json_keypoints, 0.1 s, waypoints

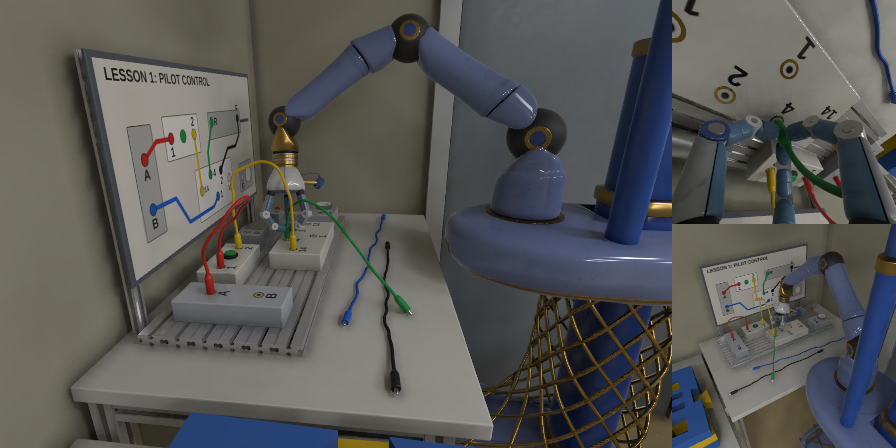R 591 49 81, -5 27 -96, -17 95 28, 10, tips 0 -15 133, 11 5 131, -11 6 131. Base. Camera 375 848 378, 12 -94 -32, -99 -12 -1
{"arm": {"points": [596.4, 16.0, 196.2, 593.3, 34.6, 76.7, 588.2, 63.0, 85.0], "thumb": [0.0, -14.7, 132.5], "index": [11.0, 4.9, 131.1], "middle": [-10.6, 6.1, 131.0]}, "base": [0.0, 0.0, 0.000]}

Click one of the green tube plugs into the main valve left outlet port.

{"arm": {"points": [595.5, 20.6, 188.1, 591.7, 41.2, 69.6, 588.3, 60.2, 74.6], "thumb": [0.0, 2.1, 120.6], "index": [-7.9, -3.9, 115.3], "middle": [8.2, -4.9, 115.2]}, "base": [-0.1, 0.2, 0.001]}
